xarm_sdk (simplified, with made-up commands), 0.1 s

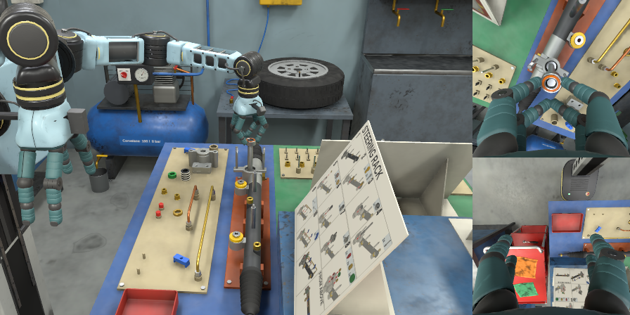R 308 -361 411, 0 0 -100, 0 100 0, 112, tips 19 -66 131, 19 66 131, -19 66 131, -19 -66 131. L 554 322 173, 0 0 -100, -88 -48 0, 25, tips 18 20 131, 19 -21 131, -19 -6 126, -19 5 127. Base. Camera 594 -893 757, -5 88 -47, 100 6 0
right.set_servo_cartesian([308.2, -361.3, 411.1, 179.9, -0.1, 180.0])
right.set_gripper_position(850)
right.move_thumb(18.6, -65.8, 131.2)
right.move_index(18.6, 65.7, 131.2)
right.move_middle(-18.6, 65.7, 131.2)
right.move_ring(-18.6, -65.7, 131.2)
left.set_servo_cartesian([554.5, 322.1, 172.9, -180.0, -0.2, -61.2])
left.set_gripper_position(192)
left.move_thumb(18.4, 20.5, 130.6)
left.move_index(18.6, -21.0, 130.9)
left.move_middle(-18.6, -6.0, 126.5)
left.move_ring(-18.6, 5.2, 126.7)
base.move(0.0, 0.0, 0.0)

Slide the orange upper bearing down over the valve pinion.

right.set_servo_cartesian([308.1, -361.1, 411.2, 179.9, -0.1, 180.0])
left.set_servo_cartesian([554.2, 322.0, 137.3, -180.0, -0.2, -61.2])
left.set_gripper_position(82)
left.move_thumb(18.4, 3.2, 124.5)
left.move_index(18.6, 7.0, 118.9)
left.move_middle(-18.6, 4.8, 121.0)
left.move_ring(-18.6, -5.6, 121.2)
